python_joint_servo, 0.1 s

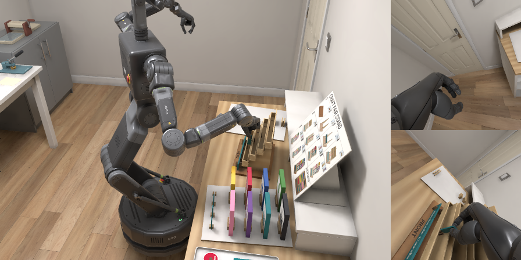R joints -16 55 25 110 84 -68 -53, 369 -421 140, 21 -7 -97, 63 77 9, 0, tips 16 41 124, 17 55 125, 6 45 63, -10 43 56, -22 42 51. L joints 134 95 -108 118 85 -81 24, 368 430 361, 0 0 -100, -100 0 0, 16, tips 15 -31 124, 24 -62 126, 6 -63 125, -10 -40 66, -21 -39 60. Torso joints 374. Base. Camera -343 -1623 1128, 28 77 -57, 94 -35 -1
right.servo_j([-0.280, 0.963, 0.428, 1.911, 1.459, -1.194, -0.922])
right.gripper.move(0.000)
right.move_thumb(0.016, 0.041, 0.124)
right.move_index(0.017, 0.055, 0.125)
right.move_middle(0.006, 0.045, 0.063)
right.move_ring(-0.010, 0.043, 0.056)
right.move_little(-0.022, 0.042, 0.051)
left.servo_j([2.339, 1.649, -1.877, 2.066, 1.476, -1.405, 0.424])
left.gripper.move(0.016)
left.move_thumb(0.015, -0.031, 0.124)
left.move_index(0.024, -0.062, 0.126)
left.move_middle(0.006, -0.063, 0.125)
left.move_ring(-0.010, -0.040, 0.066)
left.move_little(-0.021, -0.039, 0.060)
torso.move(0.374)
base.move(0.000, 0.000, 0.000)

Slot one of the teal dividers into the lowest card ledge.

right.servo_j([-0.281, 0.968, 0.419, 1.914, 1.452, -1.195, -0.930])
right.move_thumb(0.019, 0.051, 0.120)
right.move_index(0.018, 0.046, 0.122)
right.move_ring(-0.010, 0.043, 0.055)
right.move_little(-0.021, 0.041, 0.051)
left.move_ring(-0.010, -0.040, 0.065)
